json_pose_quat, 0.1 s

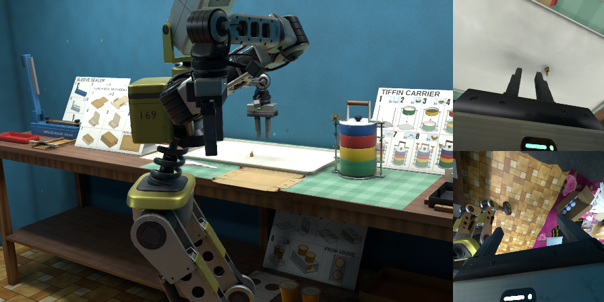R 160 -554 1116, 0 0 -100, 0 -100 0, 110. L 219 590 881, 0 -1 -100, -91 41 -1, 28. Base. Camera 279 -1590 1349, -9 97 -23, 100 8 -5
{"right": {"position": [0.160, -0.554, 1.116], "rotation": [0.000, 1.000, 0.000, 0.000], "gripper": 0.110}, "left": {"position": [0.219, 0.590, 0.881], "rotation": [0.001, 0.542, -0.840, 0.005], "gripper": 0.028}, "base": [0.000, 0.000, 0.000]}

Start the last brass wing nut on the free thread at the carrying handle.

{"left": {"position": [0.188, 0.614, 0.859], "rotation": [0.000, 0.608, -0.794, 0.003]}}
